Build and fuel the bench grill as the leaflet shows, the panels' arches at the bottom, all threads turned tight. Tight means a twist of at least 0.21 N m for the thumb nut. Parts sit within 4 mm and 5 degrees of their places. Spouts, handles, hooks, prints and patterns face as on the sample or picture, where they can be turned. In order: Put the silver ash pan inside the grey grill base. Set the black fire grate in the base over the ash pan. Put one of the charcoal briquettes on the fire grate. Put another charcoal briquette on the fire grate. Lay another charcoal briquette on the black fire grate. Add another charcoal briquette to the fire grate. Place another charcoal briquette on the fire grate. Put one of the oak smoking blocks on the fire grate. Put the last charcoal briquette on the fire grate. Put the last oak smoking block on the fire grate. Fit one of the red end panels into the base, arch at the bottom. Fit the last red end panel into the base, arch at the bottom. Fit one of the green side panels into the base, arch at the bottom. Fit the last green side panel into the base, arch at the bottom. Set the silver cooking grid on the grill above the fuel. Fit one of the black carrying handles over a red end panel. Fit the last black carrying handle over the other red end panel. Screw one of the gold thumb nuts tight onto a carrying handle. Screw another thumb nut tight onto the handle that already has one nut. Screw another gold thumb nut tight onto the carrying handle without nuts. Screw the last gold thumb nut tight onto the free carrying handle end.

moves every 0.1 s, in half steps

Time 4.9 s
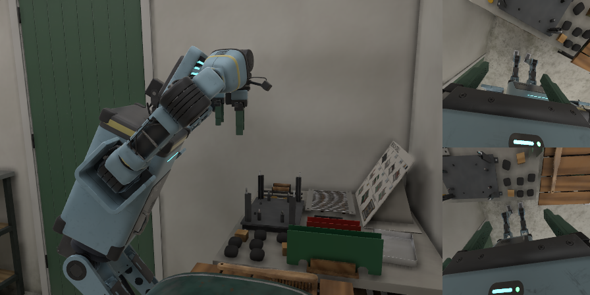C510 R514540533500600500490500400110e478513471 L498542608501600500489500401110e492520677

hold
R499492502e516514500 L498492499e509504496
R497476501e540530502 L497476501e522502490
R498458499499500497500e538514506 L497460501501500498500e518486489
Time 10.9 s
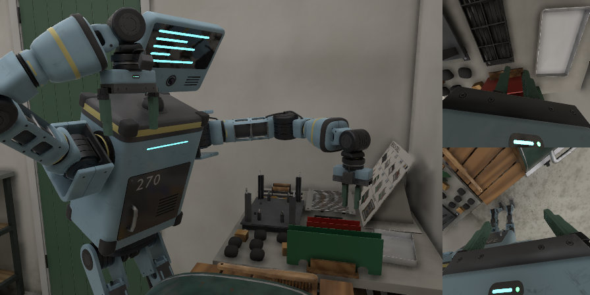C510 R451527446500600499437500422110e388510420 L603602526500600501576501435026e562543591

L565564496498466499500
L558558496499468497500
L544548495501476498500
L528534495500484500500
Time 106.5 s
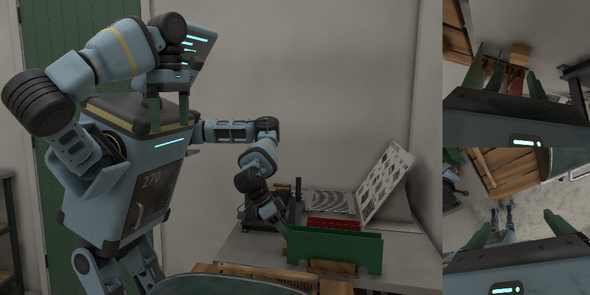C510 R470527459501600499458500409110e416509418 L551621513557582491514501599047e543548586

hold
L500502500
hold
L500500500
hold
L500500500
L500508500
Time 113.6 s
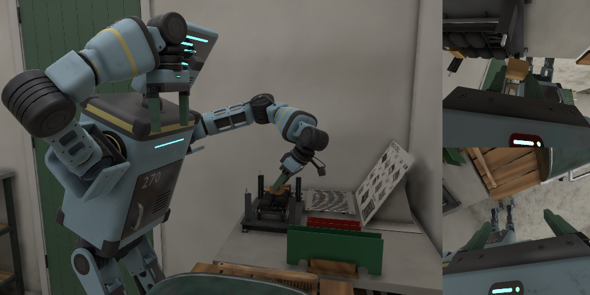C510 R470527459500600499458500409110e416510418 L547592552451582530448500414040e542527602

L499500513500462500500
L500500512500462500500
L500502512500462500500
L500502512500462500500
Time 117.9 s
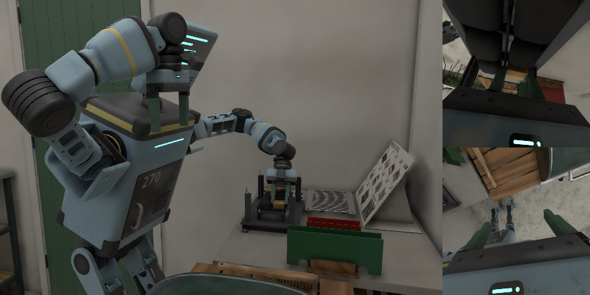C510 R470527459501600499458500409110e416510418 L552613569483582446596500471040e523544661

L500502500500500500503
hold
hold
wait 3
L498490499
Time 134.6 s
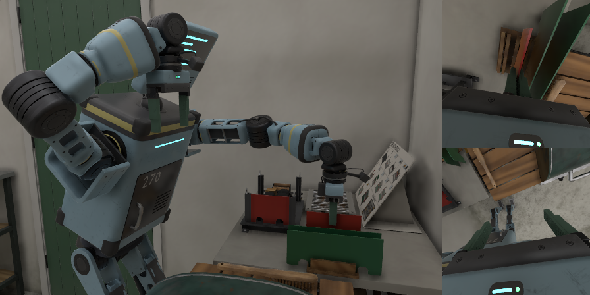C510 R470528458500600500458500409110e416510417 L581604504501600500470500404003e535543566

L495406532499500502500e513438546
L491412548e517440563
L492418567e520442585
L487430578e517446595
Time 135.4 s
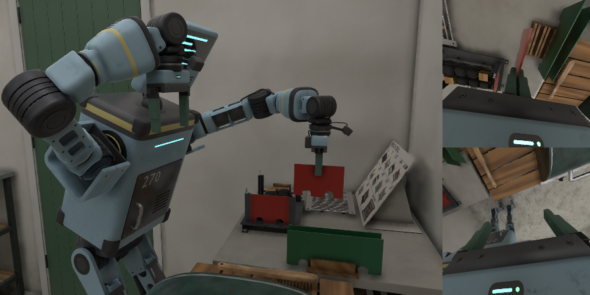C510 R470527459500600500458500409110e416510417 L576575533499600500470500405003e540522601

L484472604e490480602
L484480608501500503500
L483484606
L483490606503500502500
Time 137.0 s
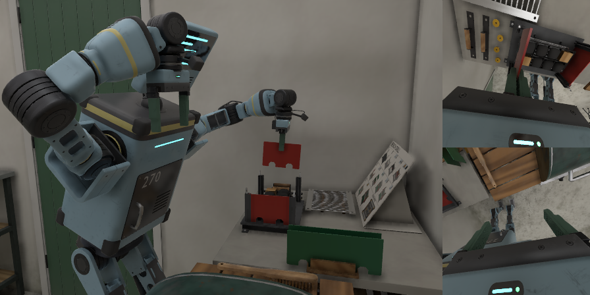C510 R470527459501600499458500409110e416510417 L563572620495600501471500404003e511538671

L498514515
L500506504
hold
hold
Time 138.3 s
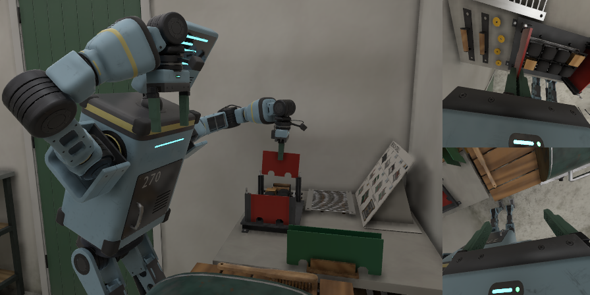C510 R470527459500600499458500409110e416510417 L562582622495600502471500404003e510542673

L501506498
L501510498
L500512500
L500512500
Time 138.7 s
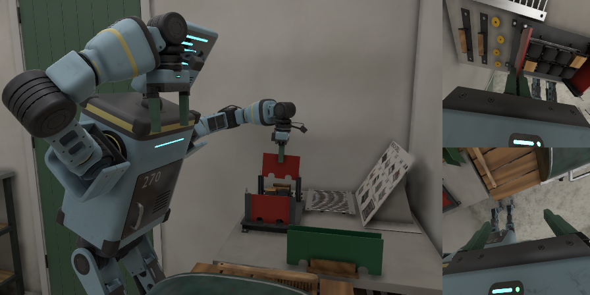C510 R470527459500600499458500409110e416510417 L563585621495600502471500404003e510543673

hold
hold
hold
L497508501499500497500
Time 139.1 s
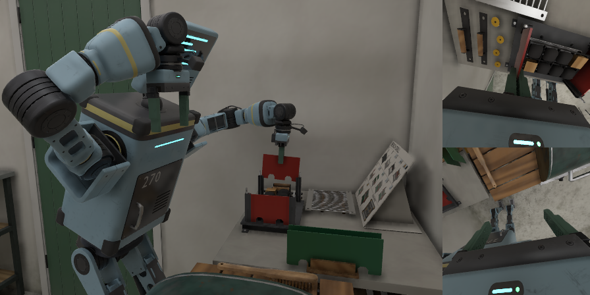C510 R470527459500600499458500409110e416510417 L563586621495600502471500404003e510543673

L495520501497500494500
L495536501496500491500
L495548501498500492500
L495560501
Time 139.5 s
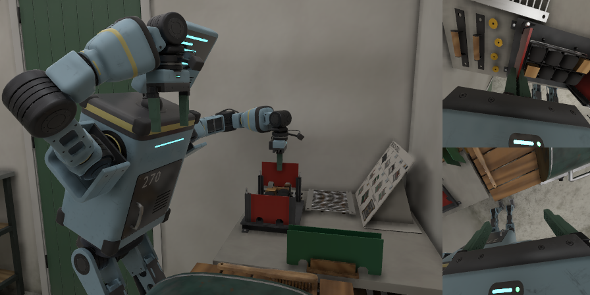C510 R470527459500600499458500409110e416510417 L562594622500600500471500404003e506547675

L497566501
L498560499
L498548499
L500532500
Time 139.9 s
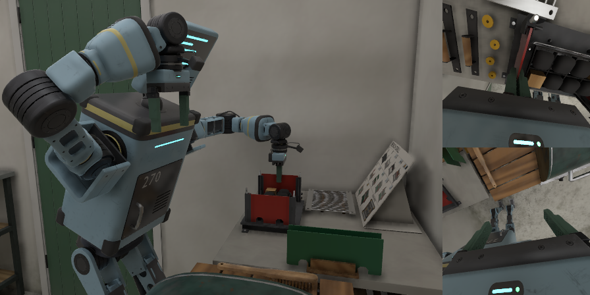C510 R470527459500600499458500409110e416510417 L561608622501600500470500404003e506549676

L500520500
hold
hold
hold
L498506499498500499515
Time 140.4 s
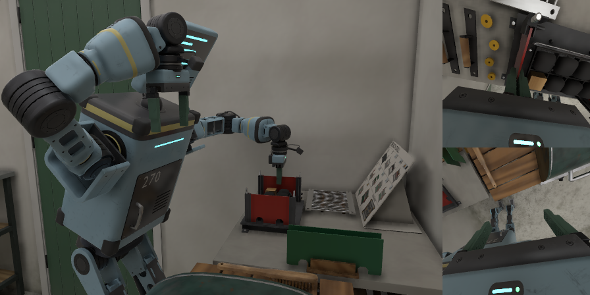C510 R470527459500600499458500409110e416510417 L561609622501600500471500404003e506549676

hold
hold
hold
L500496500
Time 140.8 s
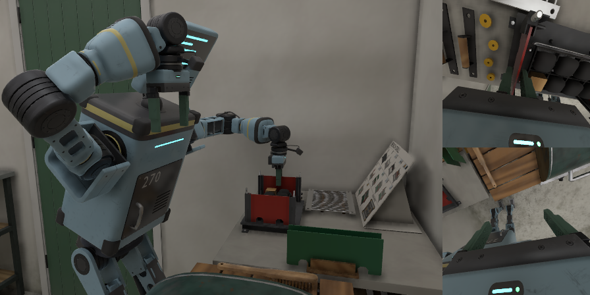C510 R470527459500600499458500409110e416510417 L561610622501600499471500404018e505549676

L500488500
L500476500
L500462500
L501452498
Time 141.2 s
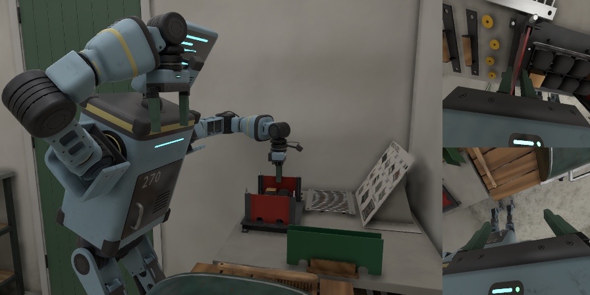C510 R470527459500600499458500409110e416510417 L561605622501600499471500404018e505549676

L502450485
L503456467502500501504e525476484
L502466436e542462471
Re497498501 L506472409e555450453
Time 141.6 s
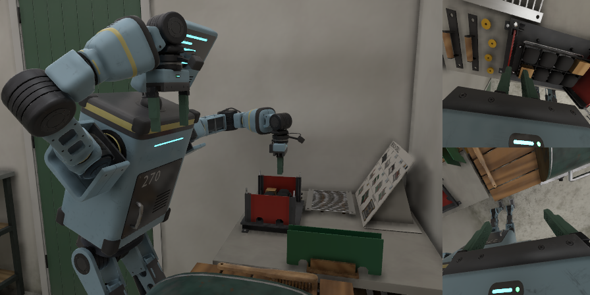C510 R470527459501600499458500409110e416509417 L562595614501600500471500404022e510544673

L506482393e563452442
L505486390e561452434
L505488387
L505490387
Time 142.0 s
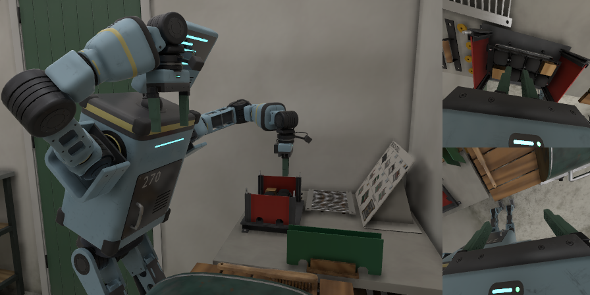C510 R470527459501600499458500409110e416510418 L563592591501600501471501404022e524533658

L505496387
L505496387e546470411
L505496387e541470404
L505496387
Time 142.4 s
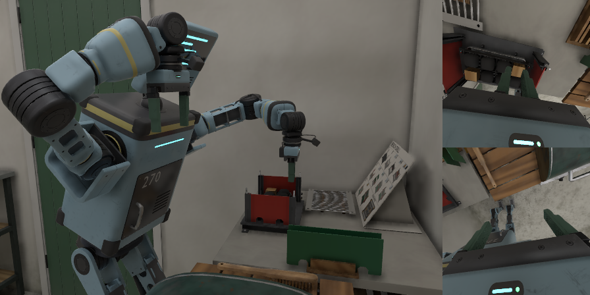C510 R470527459500600499458500409110e416510418 L564591567501600500471501404022e534527638

L505500387
L507500387
L506502388e519496395
L505502387e512496391
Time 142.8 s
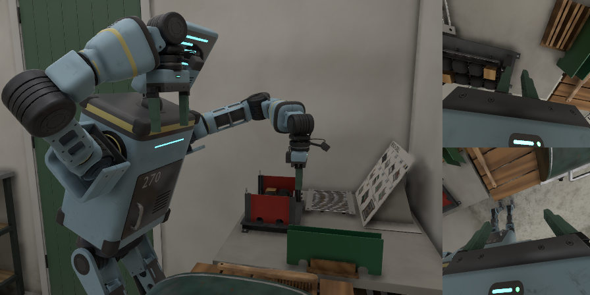C510 R470527459500600499458500409110e416510418 L565591543500600500471501404022e540525615

L505502387498502499500e505504395
L505506387e500514392
L505506390e493516388
L504514392e485522385
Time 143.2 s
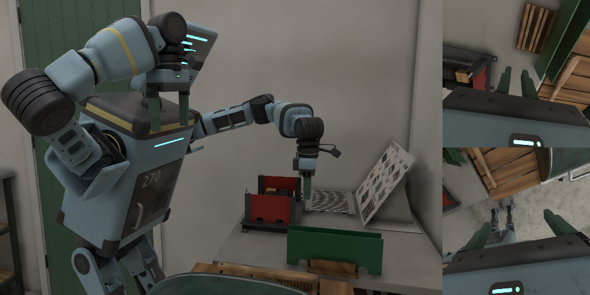C510 R470527459501600499458500409110e416509418 L566592519500600500470500405022e540527591

L506518397
L505520406
L503528435
L503528463
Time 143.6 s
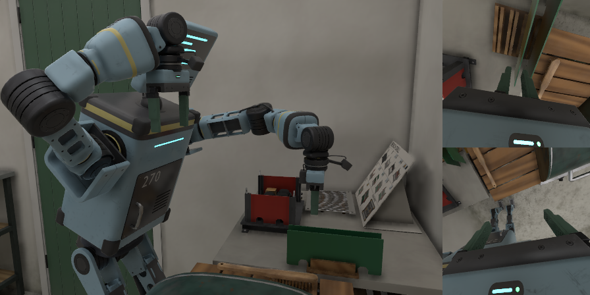C510 R470527458500600499458500409110e416509418 L566597499500600500470500405022e536535570

L504518484
hold
hold
hold
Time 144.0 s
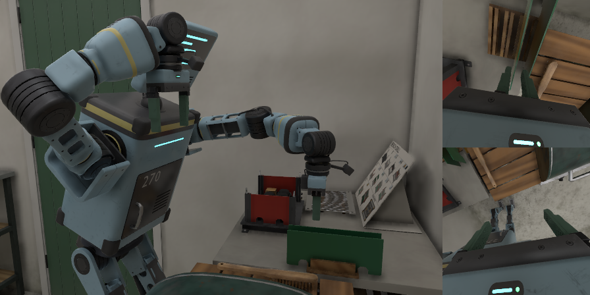C510 R470527459501600499458500409110e416509418 L567599497501600500470500405022e535537567

L500510500
L500522500
L499538502
L499546502
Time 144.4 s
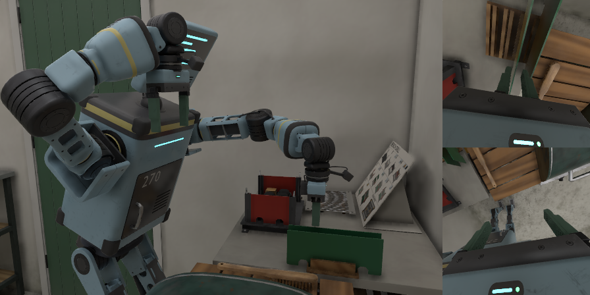C510 R470527459500600499458500409110e416509418 L567603497501600500470500405022e535539567

L502550501500498500500e502524497
L500548500e500520493
L500544500
L500540500
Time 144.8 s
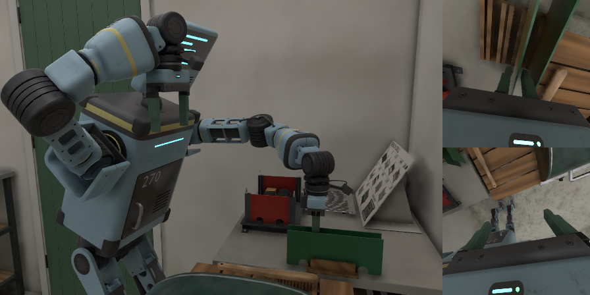C510 R470527459501600499458500409110e416509418 L567614497500600500471500404022e535544567

L500534500
L498522499
hold
L500502500
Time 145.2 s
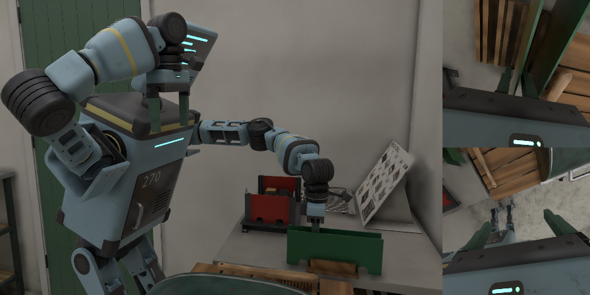C510 R470527459500600499458500409110e416509418 L566618497500600500471500404022e535547566

hold
L500500500500500500478
hold
hold
hold
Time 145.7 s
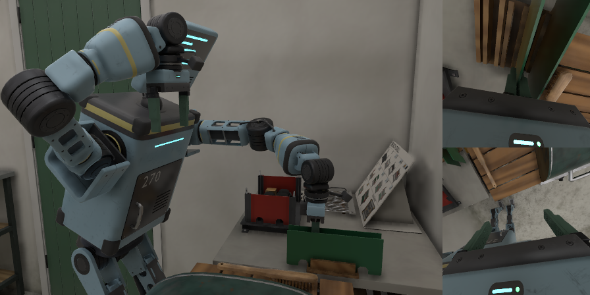C510 R470527459500600499458500409110e416509418 L567619497500600500471500404003e535547566

hold
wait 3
L500488500
L500476500
L503458499
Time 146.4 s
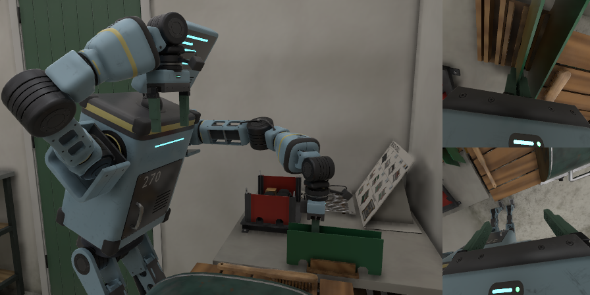C510 R470527459500600499458500409110e416510418 L566617497500600500470500404003e535546566

L502446501
L500424507499504497500e505454512
L503408515499508497500e506444522
L505400531499514497500e509440540
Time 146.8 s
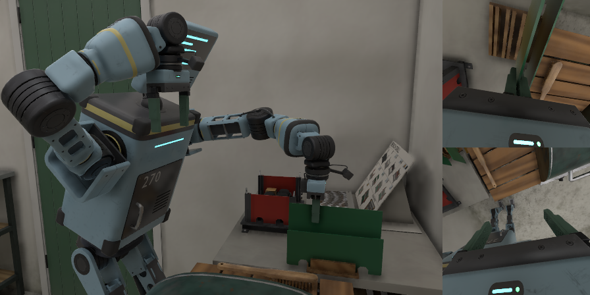C510 R470527459500600499458500409110e416510418 L567600500500600500467500406003e536538569

L504404549500522500500e511442553
L506414566500530500500e514446568
L507424576500534500500e511450580
L508442583500536500500
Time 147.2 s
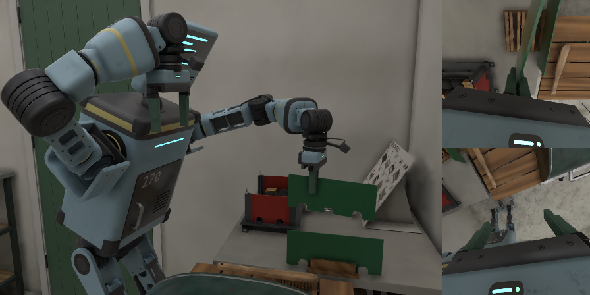C510 R470527459500600500458500409110e416509418 L568583514499600501446500416003e538527583

L508450583500538500500
L508464583501538498500
L508470583501538498500
L508476583500538500500e503490580
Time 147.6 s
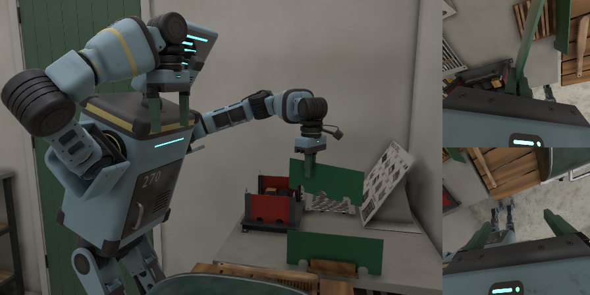C510 R470527459500600500458500409110e416510418 L570576532499600502424501435003e540523600

L508480583500538500500e497492577
L508484583500536500500e495496573
L509486581498536499500e492498574
L507492580500536500500
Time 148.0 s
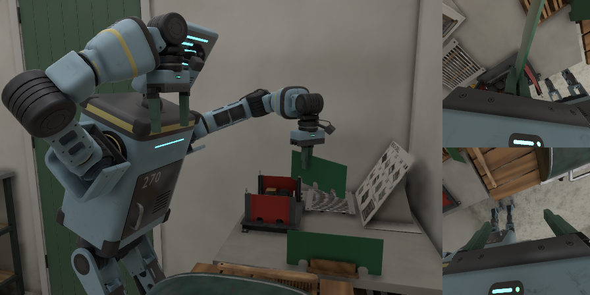C510 R470527459500600500458500409110e416510418 L571574550499600502409500459003e539523617

L507488580498536499500
L508492583500538500500
L506492582500538500500
L506494582500536500500e480512567
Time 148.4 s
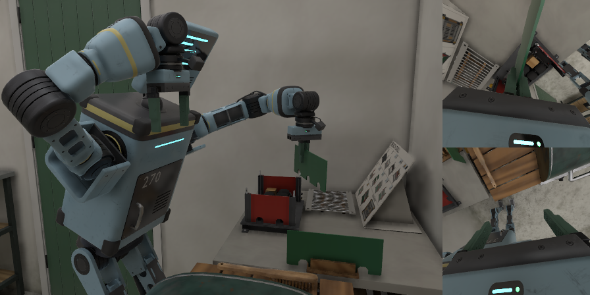C510 R470527459500600500458500409110e416510418 L573573568500600504401500486003e537525631

L508496583498536499500e476510567
L507498580498536499500e477514560
L507504580500536500500e476520558
L507504576500536500500e473516556
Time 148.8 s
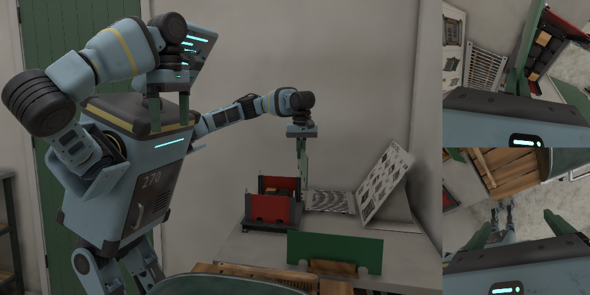C510 R470527459501600499458500409110e416510418 L574573583501600504401500510003e531528645

L506512570500532500500
L503518550498524499500
L503522532498514499500
L501514514
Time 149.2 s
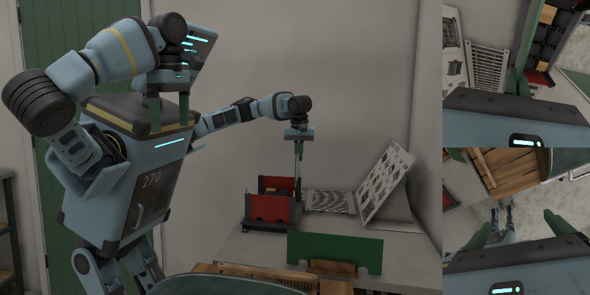C510 R470527459500600499458500409110e416510418 L576578595502600504404501529003e527532653

L501504503499502502500
hold
L498496499497500501500
hold
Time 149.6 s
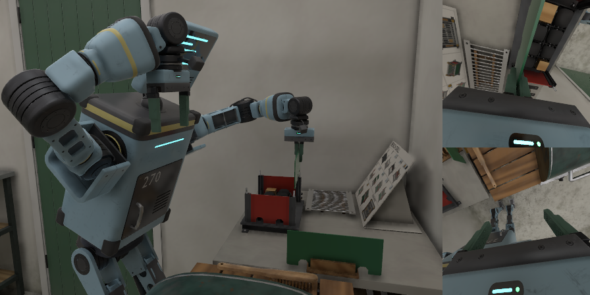C510 R470527459500600499458500409110e416510418 L576579595502600504404500529003e527533653

hold
L499496497497500501500
hold
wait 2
L498502499
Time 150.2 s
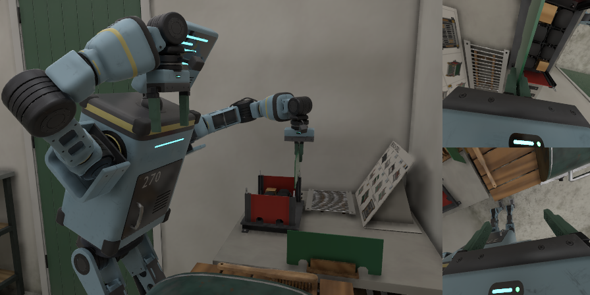C510 R470527459500600499458500409110e416510418 L576579595502600504404500529003e527533653

L498510499
L498520499
L498526499
L498524499
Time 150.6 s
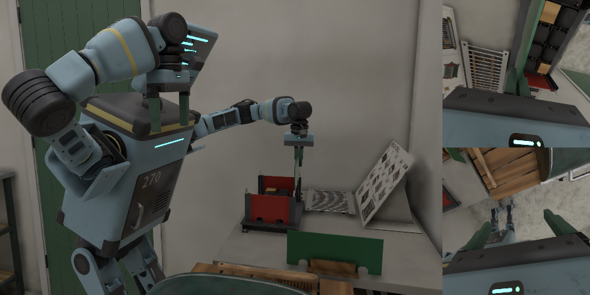C510 R470527459500600499458500409110e416510418 L576584595502600504404500529003e527535654

L499516497
L499506497
L498504496
L499506497
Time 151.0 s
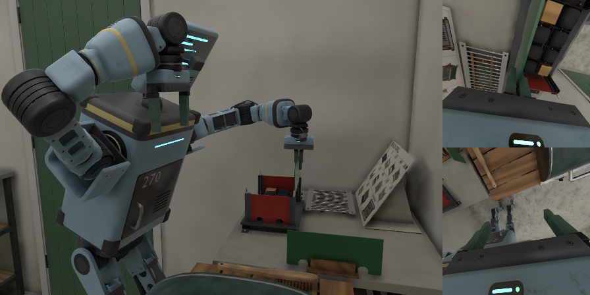C510 R470527459500600499458500409110e416510418 L575587594502600504404500529003e527536654

L499508497497500501500
L498510499
L498508499
L498504499
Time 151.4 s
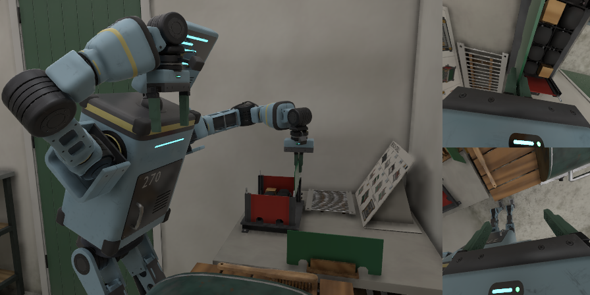C510 R470527459500600499458500409110e416510418 L576589595502600504404500529003e528537654

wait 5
L499496497
hold
L498496496
hold
hold
L498506499495500501500
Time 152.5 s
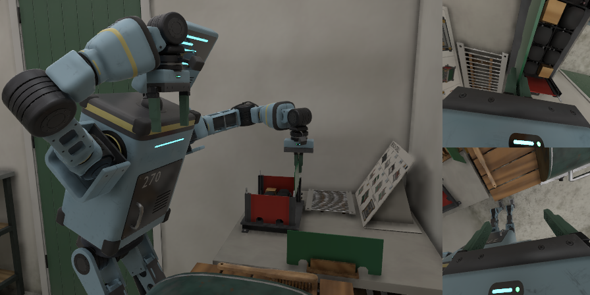C510 R470527459500600499458500409110e416510418 L575589595502600504404500529003e528537654

L498520499
L499538502492500502500e495506509
L499550502e496510507
L498558499
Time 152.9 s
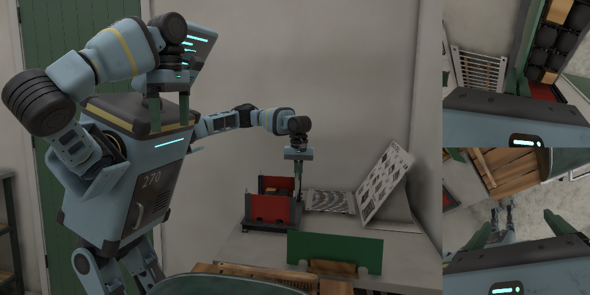C510 R470527459500600499458500409110e416510418 L576597595501600500404501529003e527539655

L498564499497500501500
L498560499
L498548499
L498532499
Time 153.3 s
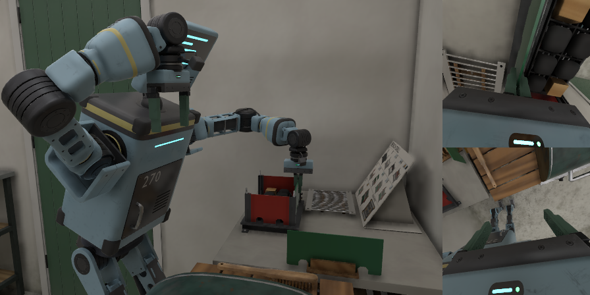C510 R470527459500600499458500409110e416510418 L576610595501600500404501529003e528543655

L498518499
L498506499
hold
hold
L498500499500500500515
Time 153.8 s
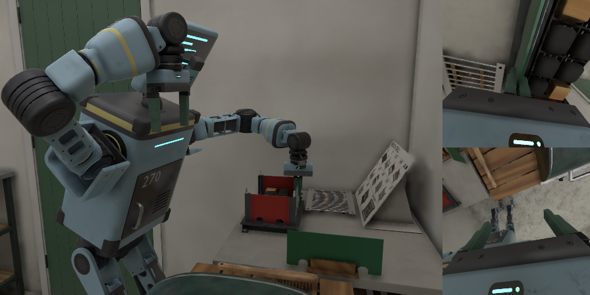C510 R470527459500600499458500409110e416509418 L576613595500600499404501529003e528544655

hold
hold
hold
L501494503
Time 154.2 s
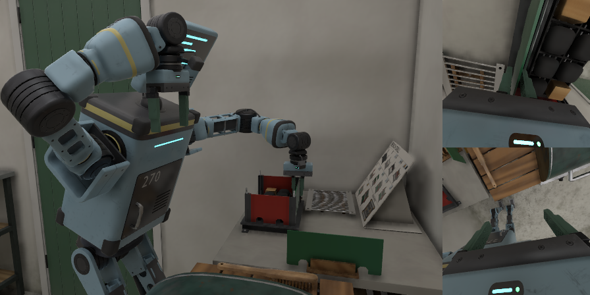C510 R470527459500600499458500409110e416509418 L575613595500600499404501529018e528544655

L501484503
L500468500
L499456497
L499448497
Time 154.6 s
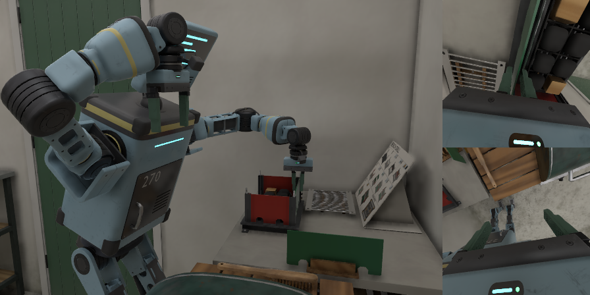C510 R470527459500600499458500409110e416509418 L575607595501600499404501529018e527543655

L501446498e497478501
L499450486500494500500
L496456463500484500500
L494466439500474500504
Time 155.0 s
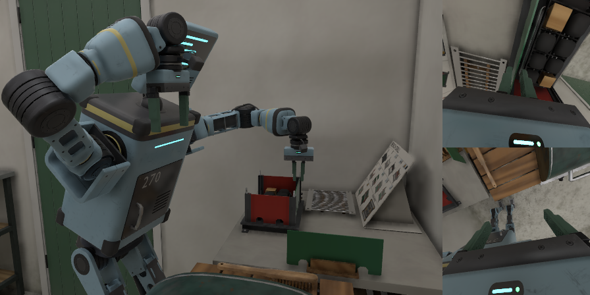C510 R470527459500600499458500409110e416510418 L575597593501600499404501526018e528538654

L491476419500466500500
L492482410500462500500
L491486407500462500500e532478433
L489490406500462500500e530478427
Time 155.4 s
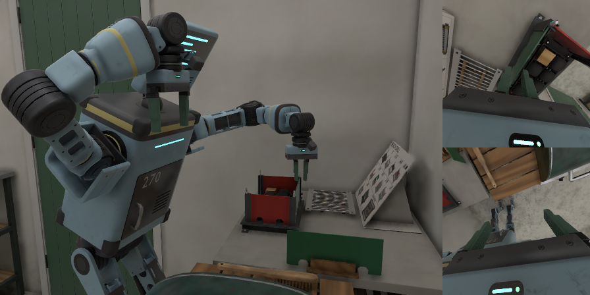C510 R470527459500600499458500409110e416510418 L573592573501600500400501498022e535534641

L489492406500462500500e526482427
L490494409499462502500e524486422
L491494407500460500500e519486423
L488502408500460500500e516490419
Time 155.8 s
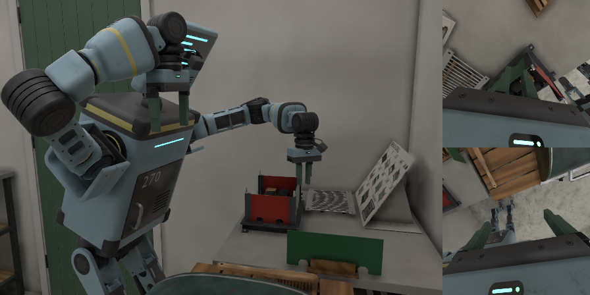C510 R470527459501600499458500409110e416510418 L571590555500600500404500473022e540531624

L491496407498462499500e513492417
L491494407498462499500e508490414
L490504409500462500500e504496412
L491500407500462500500
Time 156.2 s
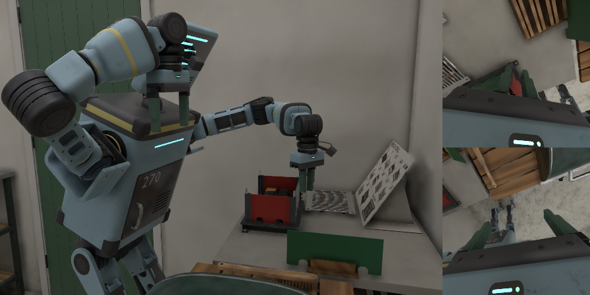C510 R470527459500600499458500409110e416510418 L569590533501600500417501444022e542529606

L490502409500462500500
L488502408498460499500
L489504406498460499500
L491508407500462500500e476508405
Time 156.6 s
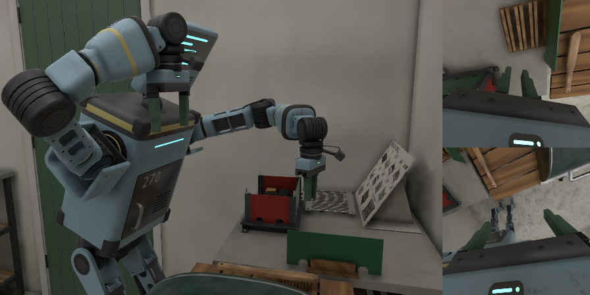C510 R470527459500600499458500409110e416510418 L567591516500600500435500424022e540531586

L490510409500462500500e471512402
L491512412498464499500e466516402
L491520416498466499500
L493524432499472497500
